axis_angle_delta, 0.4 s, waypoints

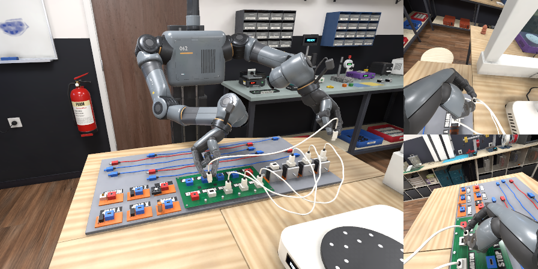R 665 -124 73, 69 -5 -72, -32 -92 -25, 1, tips 18 33 123, 24 57 125, 6 45 63, -14 43 56. L 705 256 172, 68 -18 -71, 20 -89 41, 0, tips 11 -35 122, 24 -55 125, 6 -45 63, -13 -42 57. Base. Camera 1197 -302 444, -88 26 -41, 29 96 -1

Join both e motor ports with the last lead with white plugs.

right position: 0.2 0.2 -0.9; rotation: 0.49 -0.68 -0.55 0.3; gripper: 0.0; thumb: 0.2 1.2 -0.4; index: -0.1 -1.2 -0.5; middle: 0.0 0.0 0.0; ring: 0.0 0.0 0.1
left position: 0.8 0.4 0.2; rotation: -0.35 -0.29 0.89 3.9; thumb: 1.0 -2.3 -0.8; index: -0.2 2.5 -1.3; middle: 0.0 0.0 0.0; ring: 0.0 -0.1 0.0
base: 0.0 0.0 0.0
